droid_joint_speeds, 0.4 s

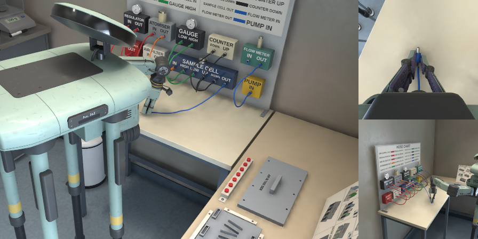R joints -88 103 86 120 -96 -100 -170, 568 246 24, -11 23 -97, 67 74 10, 12. Torso joints 616. Base. Camera -461 -924 984, 62 57 -54, 71 -70 8

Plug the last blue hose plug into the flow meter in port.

[0.01, 0.08, -0.17, -0.01, -0.10, -0.09, 0.09, 1.00, 0.000, 0.000, 0.000, 0.000]
